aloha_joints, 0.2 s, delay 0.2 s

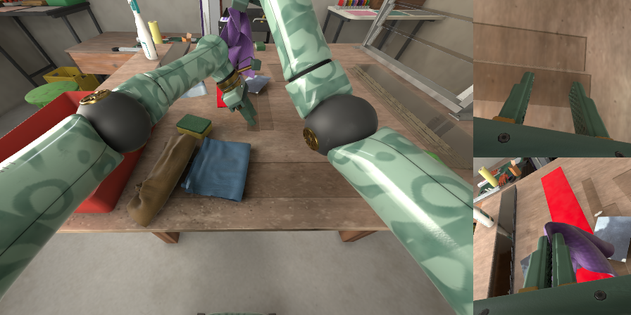R joints 105 -15 -20 57 29 -93 66, 818 -2 287, 88 13 -45, 0 -96 -27, 4. L joints 110 -5 -79 26 138 -95 -41, 711 -51 22, -7 -54 -84, -99 13 -1, 41. Torso joints 105. Base. Head 0 50. Camera 262 0 347, 64 0 -77, 0 -100 0
[1.912, -0.095, -1.384, 0.447, 2.413, -1.657, -0.715, 0.37, 1.836, -0.260, -0.353, 0.997, 0.499, -1.631, 1.145, 0.03, 0.105, 0.000, 0.000, 0.000, 0.002, 0.873]

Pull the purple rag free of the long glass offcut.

[1.909, -0.122, -1.381, 0.393, 2.416, -1.672, -0.738, 0.37, 1.839, -0.260, -0.353, 0.990, 0.499, -1.627, 1.143, 0.05, 0.104, 0.000, 0.000, 0.000, 0.003, 0.873]
